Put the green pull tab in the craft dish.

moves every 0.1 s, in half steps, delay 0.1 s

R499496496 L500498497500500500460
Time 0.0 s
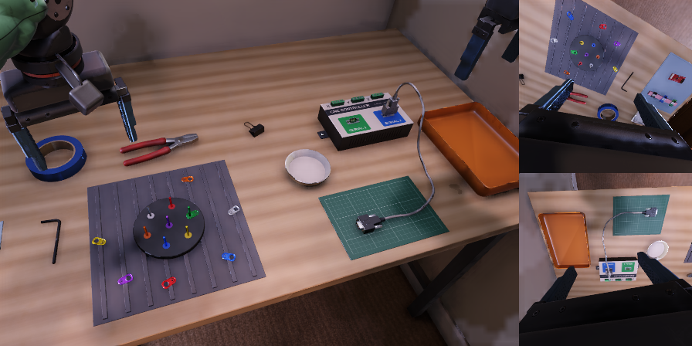C549 R600586385500600500413500450110e683577300 L447597339500600500413500450110e414538216

L506504498500506500460
L517514502500514500460
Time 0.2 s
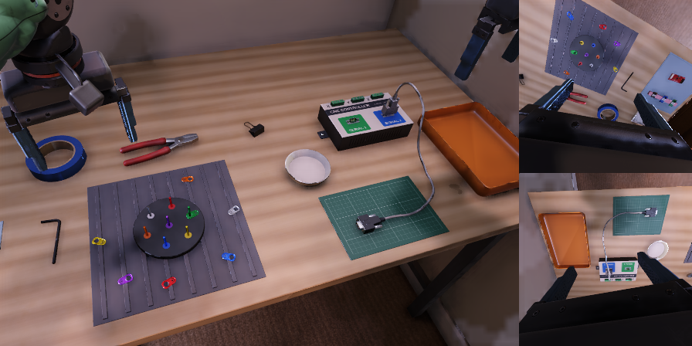C549 R600586385500600500413500450110e683577300 L448597339500600500412500452100e414538216

L523520507500524500460
L526522508500532500460
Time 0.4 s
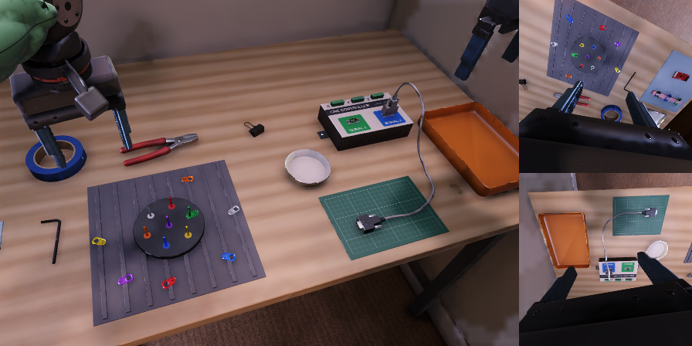C549 R600586385500600500413500450110e683578300 L450600340500600499409500460060e415539218

L525522506500534500466
L525524506502536499500
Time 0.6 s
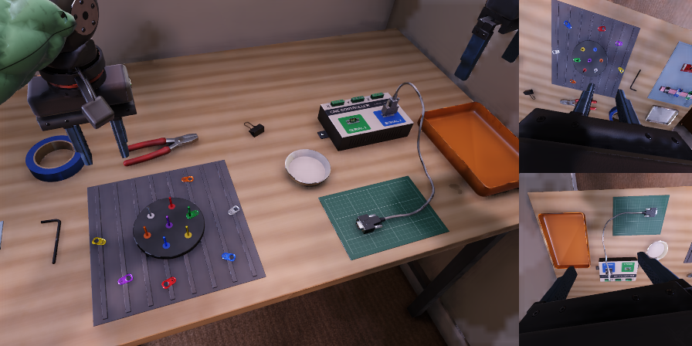C549 R600586385500600500413500450110e683577300 L453603341500600499404500471026e417540220

L525524506502536499500
L525524506500536500500
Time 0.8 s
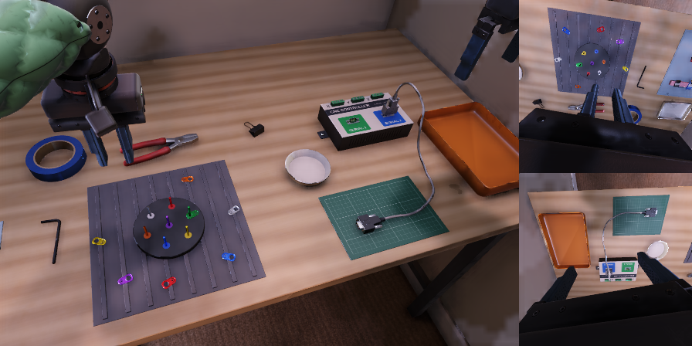C549 R600586385500600500413500450110e683578300 L456606342500600500401500485026e418540221

L523522507500536500500
L525524506500536500500
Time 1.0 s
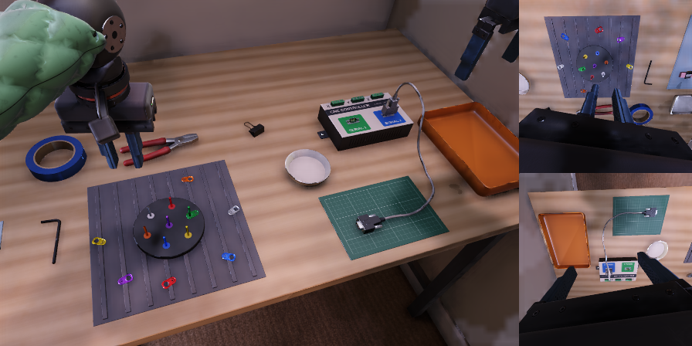C549 R600586385500600500413500450110e683577300 L458608343500600499400500499026e419541223

L524524505500536500500e515500526
R499496498 L522524506503536500500
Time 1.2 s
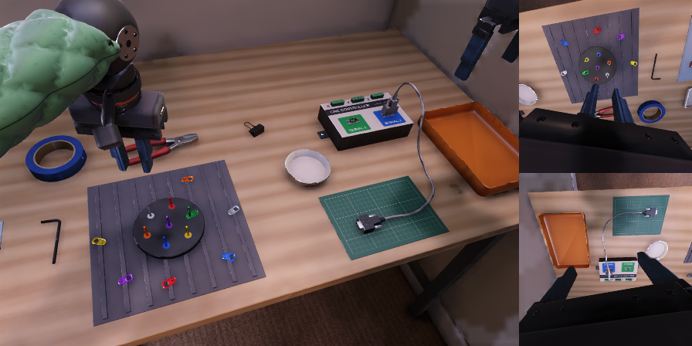C549 R600586385500600500413500450110e683577300 L461612344500600499401500513026e420541225

L522524506502536499500
L524526505500536500500
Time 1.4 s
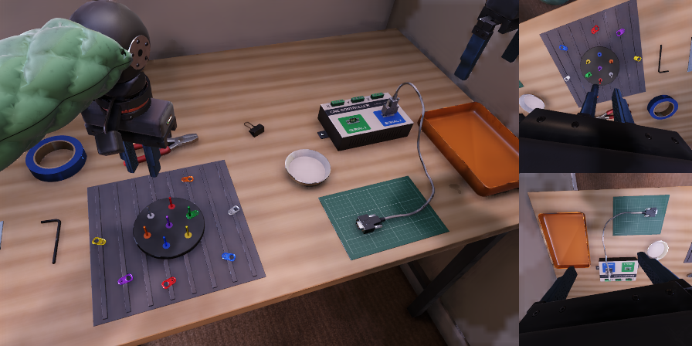C549 R600586385500600500413500450110e683577300 L464615345500600500404500526026e421541226

L521524504500536500500
L519526505500536500500
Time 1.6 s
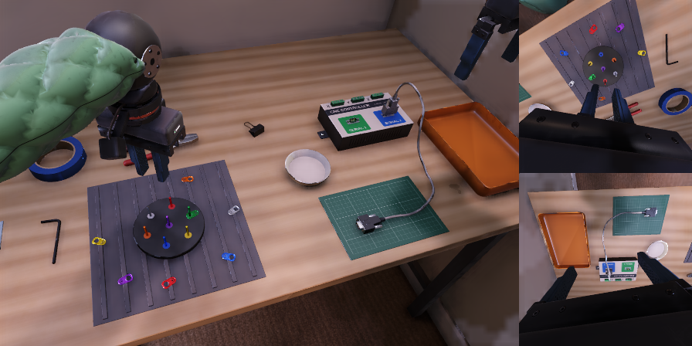C549 R600586385500600500413500450110e683577300 L466618346500600500408500539026e422542228

L519528505500536500500
L519526505502536499500
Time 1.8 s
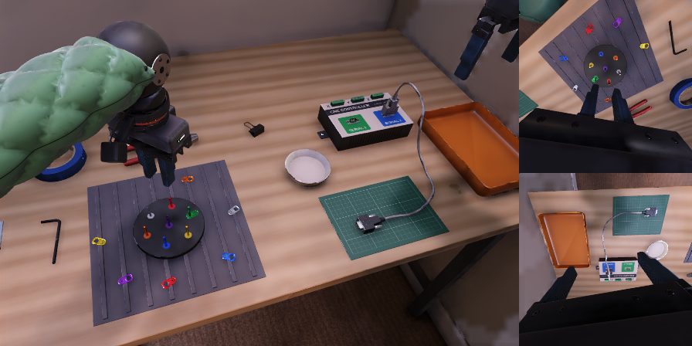C549 R600586385500600500413500450110e683577300 L468621347500600499414500551026e424542230

L518528504502536499500
L517530502501534502500
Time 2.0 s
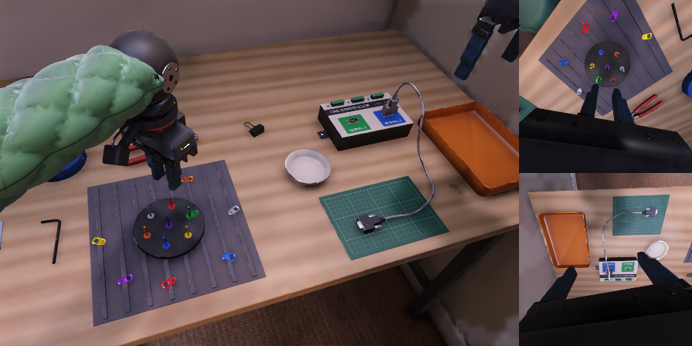C549 R600586385500600500413500450110e683577300 L470624347500600500422500562026e425543231

L514530502501536502500e519502528
L510530503500536500500
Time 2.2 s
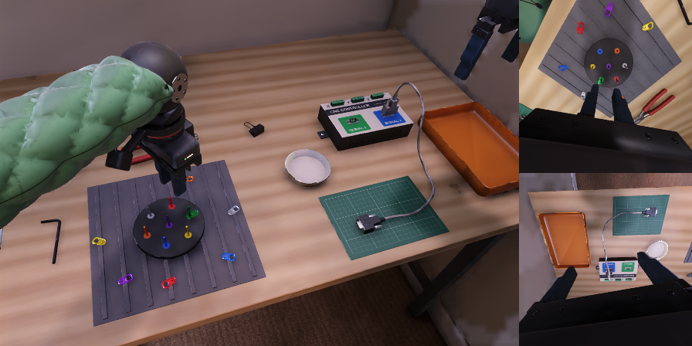C549 R600586385500600500413500450110e683577300 L472628348500600500431500572026e426543233

L508528501500532500500
L506522498502526499500
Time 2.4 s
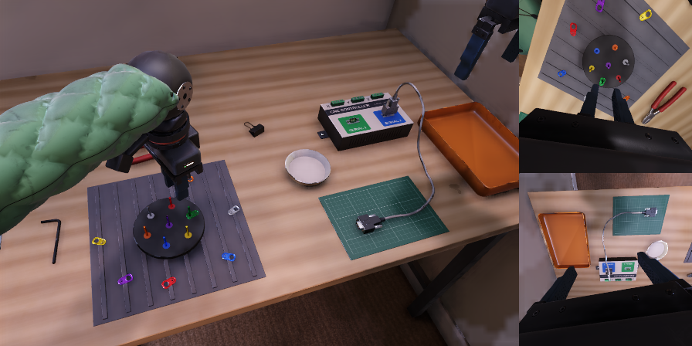C549 R600586385500600500413500450110e683578301 L473632348500600500441500581026e428543234

L500512497502516499500
L498502497500506500500
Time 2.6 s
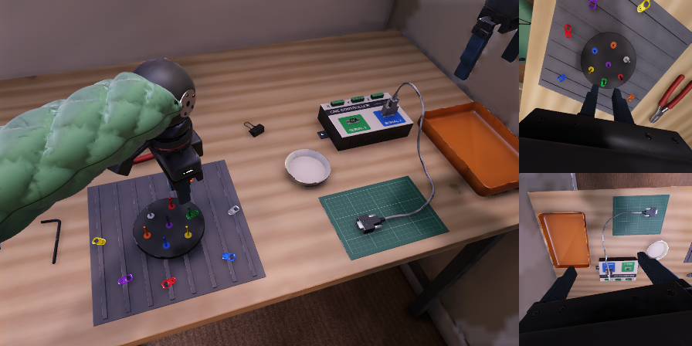C549 R600586385500600500413500450110e683578301 L473634348500600500446500584026e428544234

hold
hold
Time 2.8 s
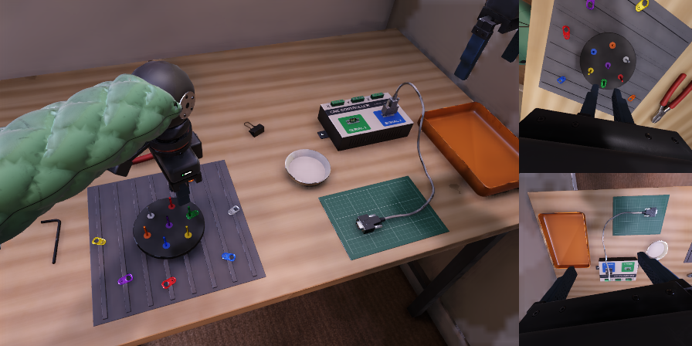C549 R600586385500600500413500450110e683578300 L473634348500600500447500585026e428544234

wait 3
L499494496
hold
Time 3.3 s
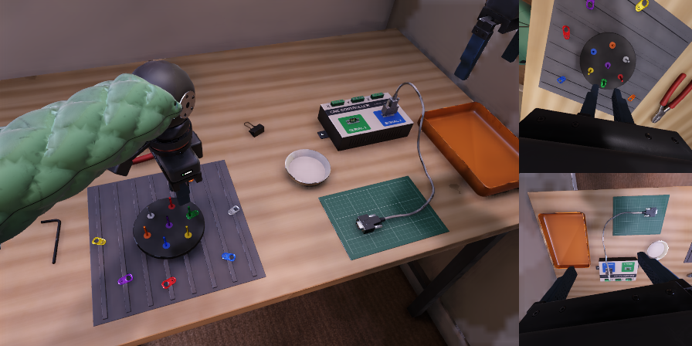C549 R600586385500600500413500450110e683578301 L473633348500600500447500585026e428544234

L499496496
hold
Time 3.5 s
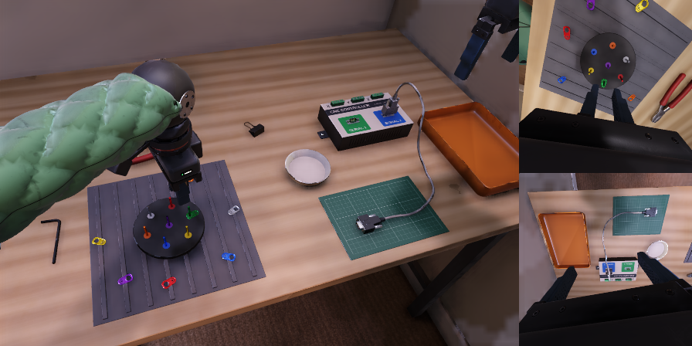C549 R600586385500600500413500450110e683578301 L473633348500600500447500585026e428544234

hold
L508512501
L515528506
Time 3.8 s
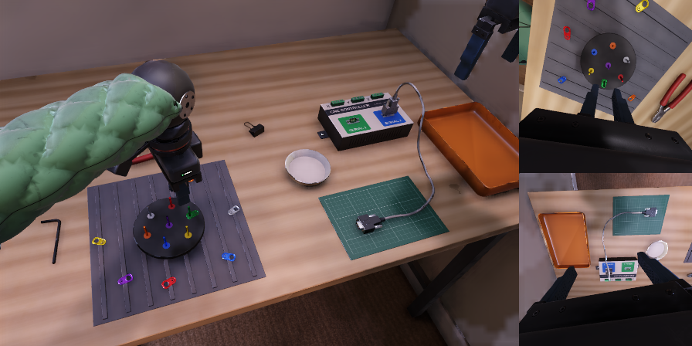C549 R600586385500600500413500450110e683577301 L473634348500600500447500585026e428544235

L518546507
L514554505
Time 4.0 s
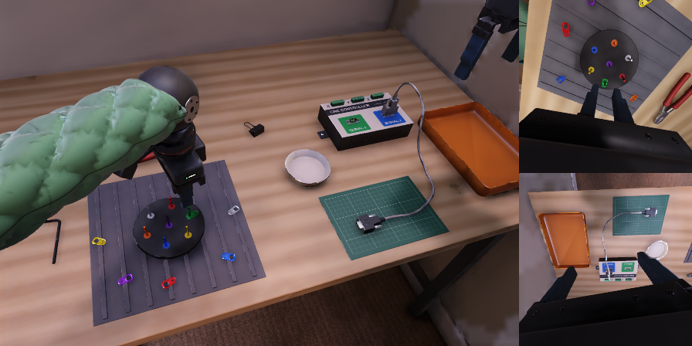C549 R600586385500600500413500450110e683577301 L475638349500600500447500585026e431547236

L510554500500498500500
R499496496 L502540499
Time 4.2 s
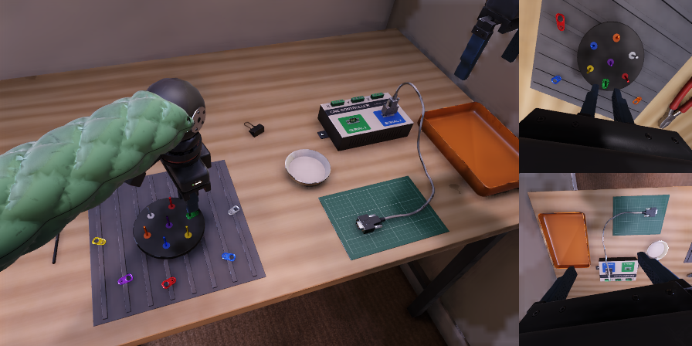C549 R600586385500600500413500450110e683578301 L477644350500600499447501585026e434550237

L498530497
L499518496
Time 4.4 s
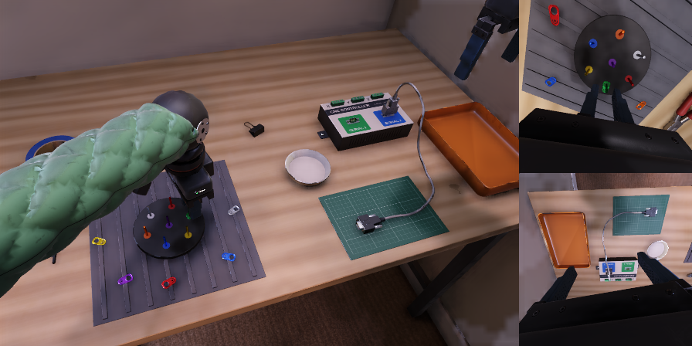C549 R600586385500600500413500450110e683578300 L476649350500600500446500584026e436551237

L500506497
hold
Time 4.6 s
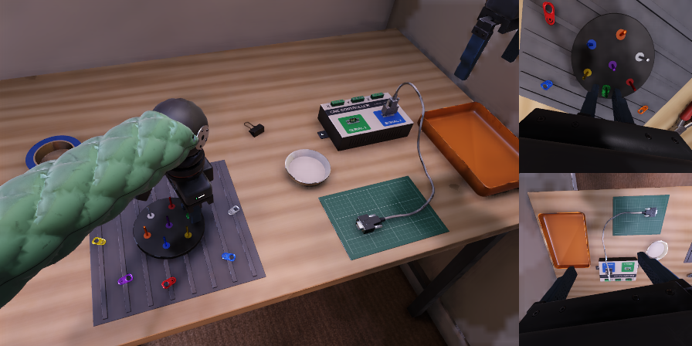C549 R600586385500600500413500450110e683578300 L476651350500600500446500584026e436552237

hold
hold
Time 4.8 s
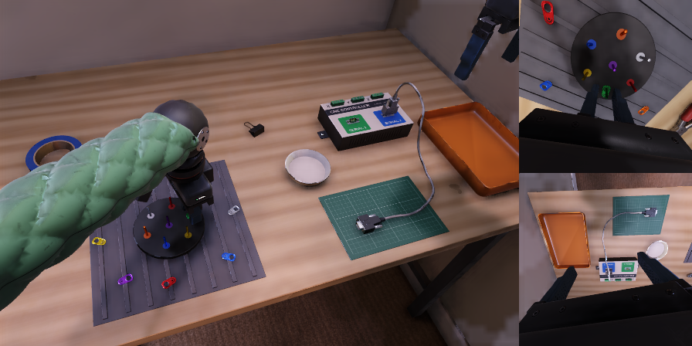C549 R600586385500600500413500450110e683578300 L477651350500600500446500584026e436552237

L500500497
L502504499503498500500
L502506499e514502515
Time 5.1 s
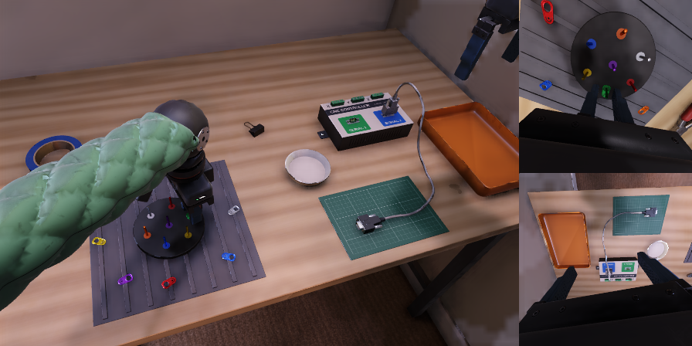C549 R600586385500600500413500450110e683578300 L477651350500600500446500584026e437552237

L500506497
L500496497
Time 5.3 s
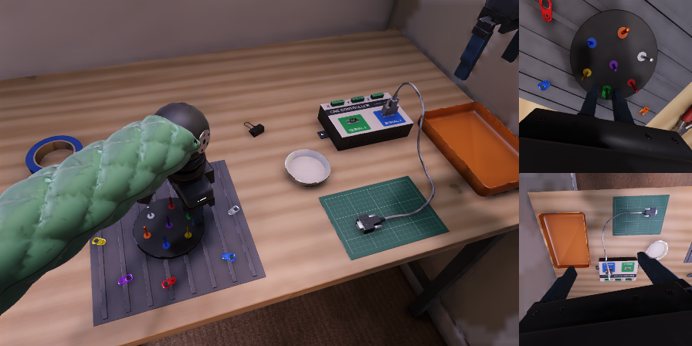C549 R600586385500600500413500450110e683577300 L477652350500600501445499584026e437551238

hold
hold
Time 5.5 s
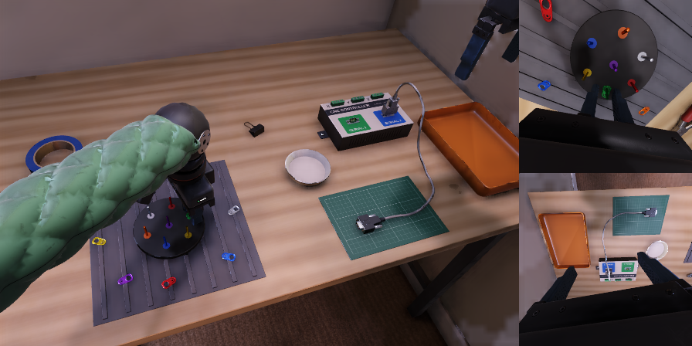C549 R600586385500600500413500450110e683577300 L477652350500600501446499584026e437552238

hold
hold
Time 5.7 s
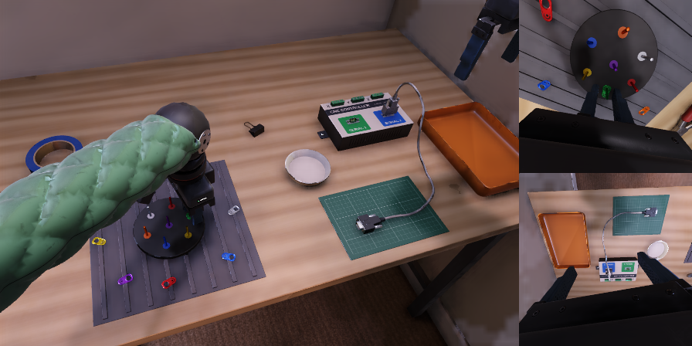C549 R600586385500600500413500450110e683577300 L477652350500600501445499584026e436552238

hold
L499498496500500500497
hold
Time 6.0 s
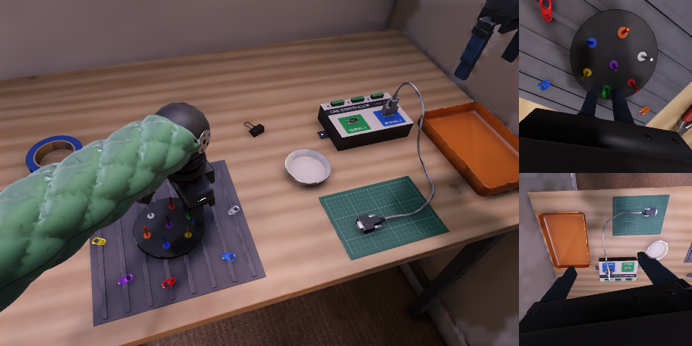C549 R600586385500600500413500450110e683577300 L477652350500600501445499584026e436552237

L499500498
L499498498500500500497
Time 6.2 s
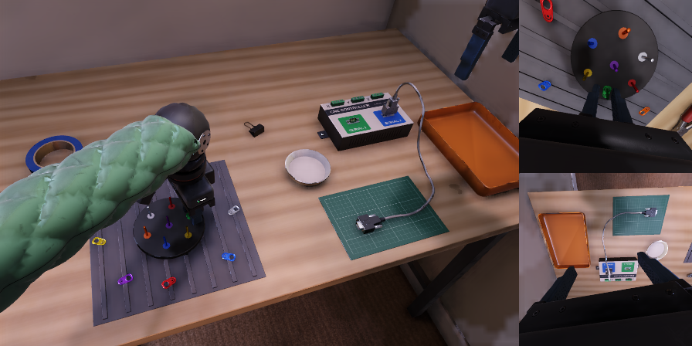C549 R600586385500600500413500450110e683577300 L477652350500600500445499584023e437552238

hold
L499498498500500500497
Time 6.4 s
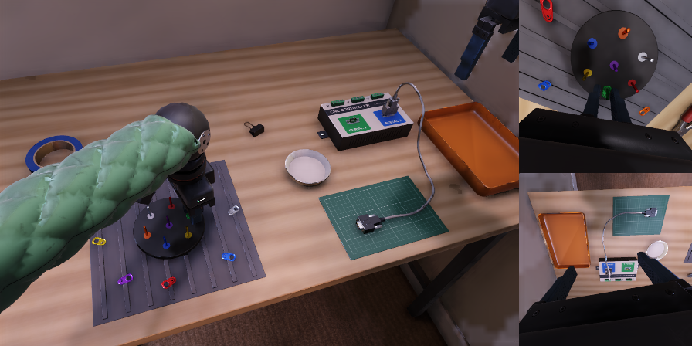C549 R600586385500600500413500450110e683577300 L477652350500600500445500584020e437552238

hold
L499498498502500499497
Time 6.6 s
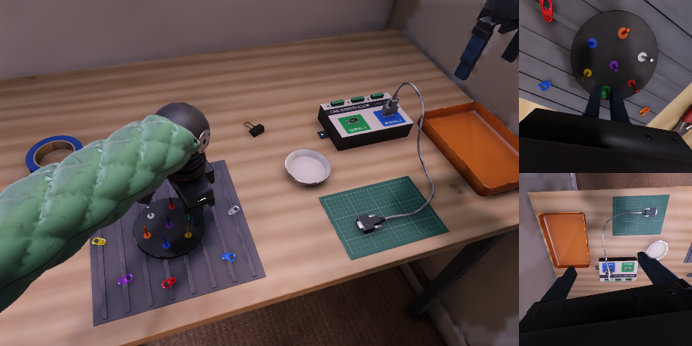C549 R600586385500600500413500450110e683577300 L477652350500600500446500584017e437552238

hold
L500498497500500500497
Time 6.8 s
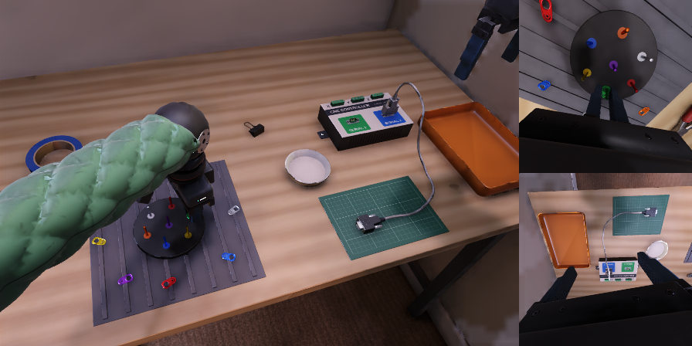C549 R600586385500600500413500450110e683577300 L477652350501600500445500584015e436552237

hold
L500496497
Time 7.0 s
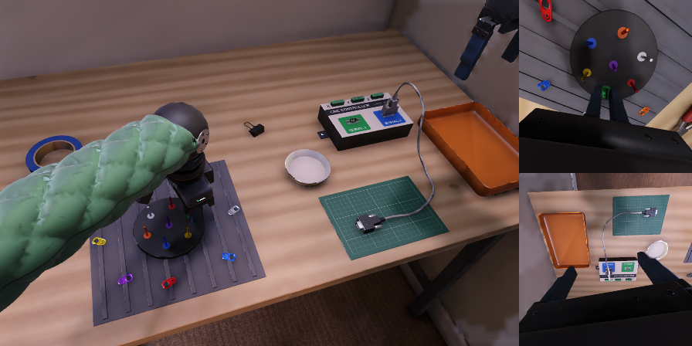C549 R600586385500600500413500450110e683577300 L477652350500600500446500584014e437552238

L500486497
L500472497
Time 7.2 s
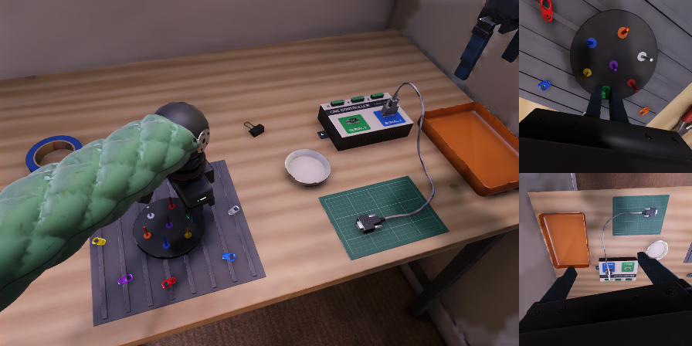C549 R600586385500600500413500450110e683577300 L477651350500600500445500584014e436551238

L500450497
L502436499
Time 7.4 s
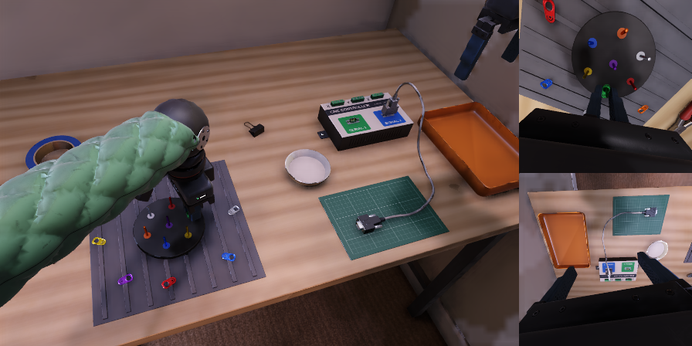C549 R600586385500600500413500450110e683577300 L477648350500600500445500584014e434550237

L515440506
L533456517
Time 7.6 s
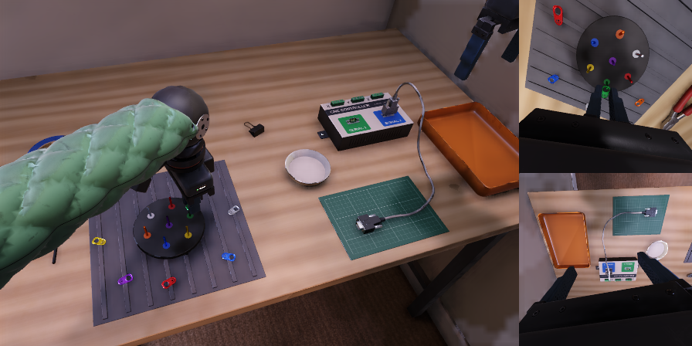C549 R600586385500600500413500450110e683577300 L477641350500600500445500584014e433548237

L560472532
L578486543
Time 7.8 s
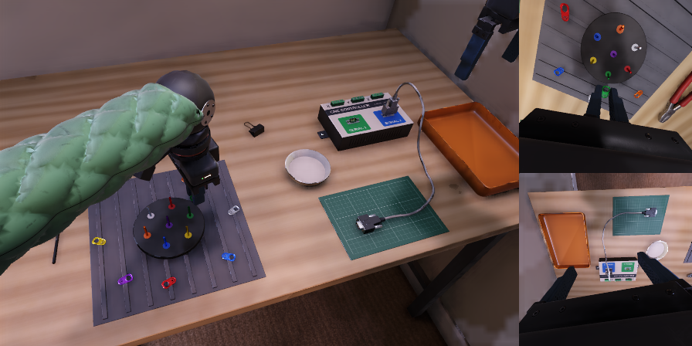C549 R600586385500600500413500450110e683577300 L482637353500600500445500584014e436547241

L590496549
R500496497 L593496550
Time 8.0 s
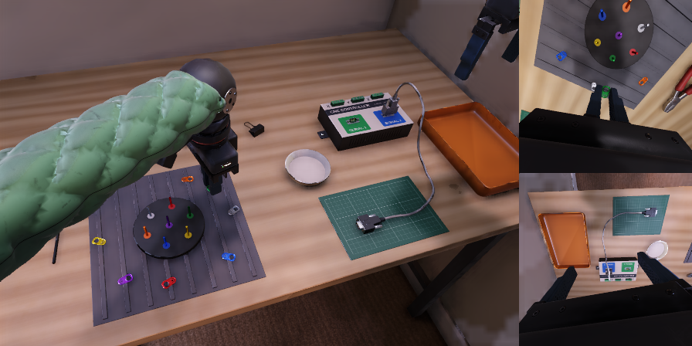C549 R600586385500600500413500450110e683577300 L491637358500600500445500584014e443549248

L595496548
L593496550501500502500e589502573
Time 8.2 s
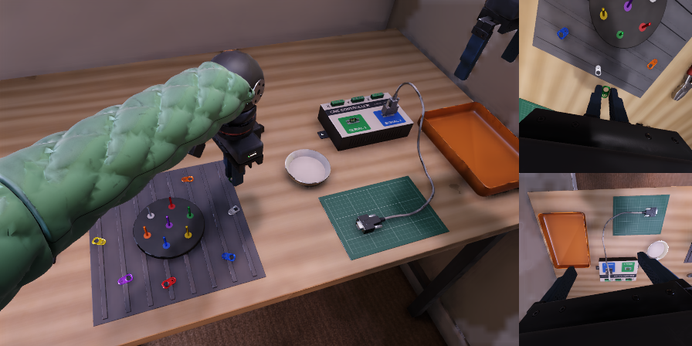C549 R600586385500600500413500450110e683577300 L502637364500600500445500584014e451550254

L590498549e593496572
L592498551e601498569
